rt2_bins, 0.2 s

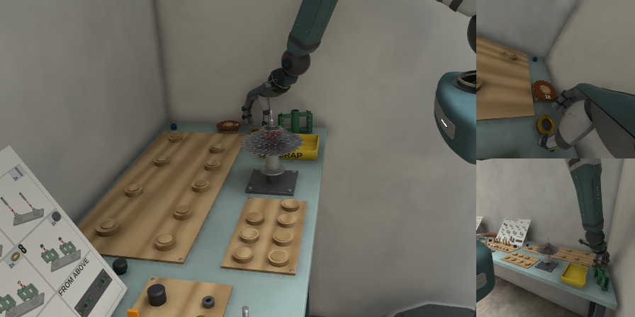R 585 -294 25, 12 7 -99, 76 -65 5, 56, tips 15 11 125, 24 82 126, 6 82 125. Base. Camera 329 951 533, 22 -87 -44, -97 -22 -5

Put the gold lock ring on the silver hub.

0 128 128 120 128 128 128 150 128 131 128 128 127 128 128 127 128 128 128 128
